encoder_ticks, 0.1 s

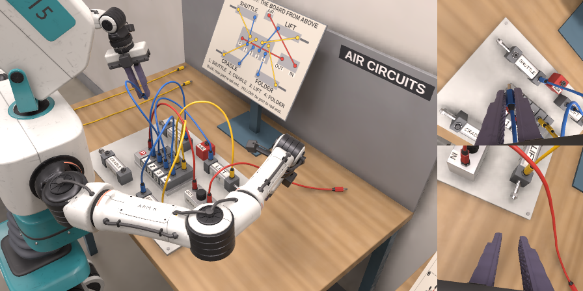R joints 99 59 -101 83 111 -70 -88, 553 -307 116, 17 36 -92, 93 25 27, 27. L joints 119 57 -102 113 105 -81 -70, 448 210 210, 19 -17 -97, 79 -57 25, 14. Torso joints 385. Base. Camera -70 -924 1000, 45 62 -64, 81 -59 0
3177,2721,899,2987,3315,1247,1046,27,3397,2691,893,3336,3248,1123,1252,14,385,0,0,2048

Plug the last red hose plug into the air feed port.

3179,2686,892,2967,3242,1267,1012,27,3398,2739,909,3381,3325,1127,1325,0,385,0,0,2048
